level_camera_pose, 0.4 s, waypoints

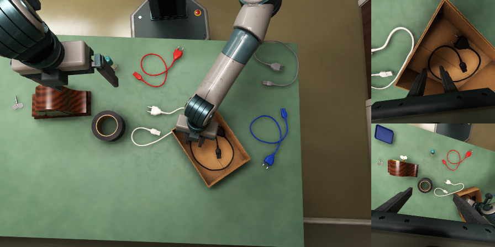R -242 553 179, 0 100 0, 100 0 8, 128. L 34 873 56, -3 96 -27, 97 -4 -24, 39. Camera 906, 0 99 14, 100 0 0
R439638295500600500600500508128 L508718264497596473597496476039

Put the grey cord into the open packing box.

L509712264497596472597496476039
